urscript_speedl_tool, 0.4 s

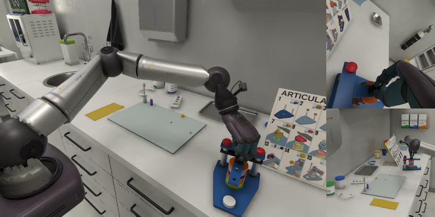R 233 404 456, 0 100 -1, 59 -1 -81, 4, tips 15 37 124, 23 55 125, 6 57 125, -10 40 66, -21 39 59. Base. Camera 549, 0 48 88, 100 1 0

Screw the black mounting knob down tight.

speedl(in_tool([0.001, 0.002, 0.000, 0.02, 0.01, 0.62]), a=5)
rq_move(239)
set_thumb([0.000, 0.000, 0.000])
set_index([0.001, 0.003, 0.000])
set_middle([0.000, 0.000, 0.000])
set_ring([0.000, 0.000, 0.000])
set_little([0.000, 0.000, 0.000])
set_base([0.000, 0.000, 0.000])
